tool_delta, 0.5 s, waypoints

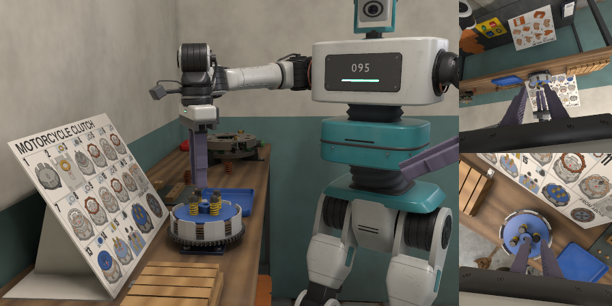R -71 244 906, 0 100 1, -34 -1 94, 24. L 331 198 784, -83 50 26, -30 0 -95, 40. Base. Camera 1196, 0 20 98, 100 2 0

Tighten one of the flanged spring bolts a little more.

R504502515501500466476 L500500500 B500500500
